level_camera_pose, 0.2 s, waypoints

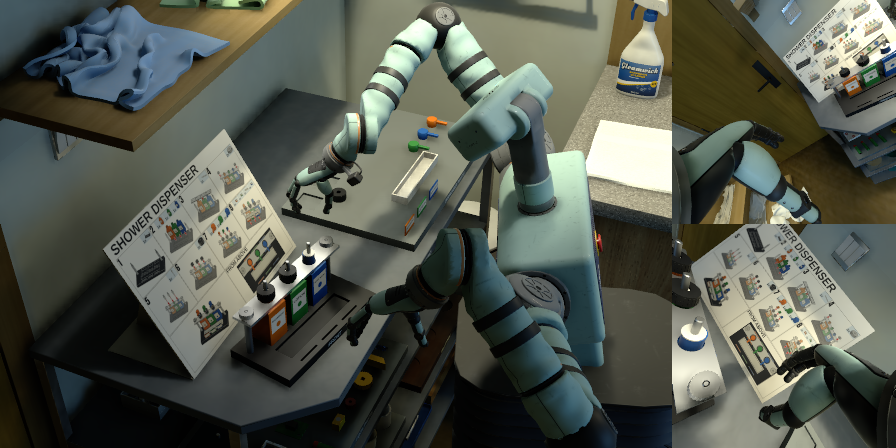R -74 1182 1573, 0 100 0, -99 0 15, 43, tips 13 11 104, 20 67 105, 5 67 105. L 56 1015 1030, 0 100 0, 99 0 -15, 81, tips 13 10 103, 18 -89 104, 3 -90 105. Base. Camera 1329, -1 61 79, 100 2 0
R482795643500600500401500515043t500500500i500500500m500500500 L514754508500600500599500485081t500500500i500500500m500500500 B500500500

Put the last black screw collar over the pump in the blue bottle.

R484800656500600500400500501044
